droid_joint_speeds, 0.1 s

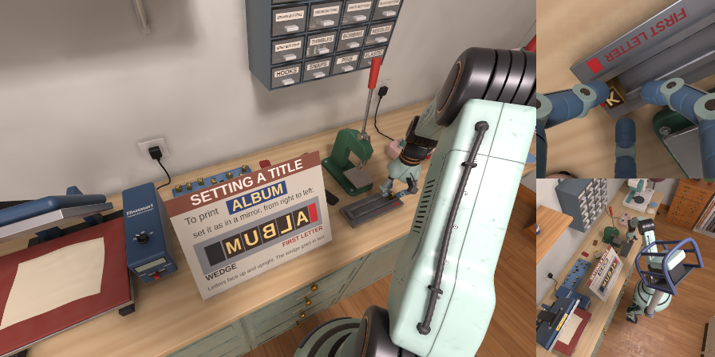R joints 51 41 94 3 40 -81, 341 -431 929, 1 -4 -100, 88 47 -2, 30, tips 0 -24 146, 19 11 146, -20 12 147. Torso joints 318. Base. Head -25 47. Camera 40 175 1570, 61 -29 -74, -42 -91 0

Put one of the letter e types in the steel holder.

[-0.36, -0.60, 0.69, -0.18, -0.10, 0.35, 0.78, 0.000, 0.000, 0.000, 0.000, 0.000, 0.000, 0.000, 0.000, 0.000, 0.000, 0.000, 0.000, 0.00, 0.00, 0.00]
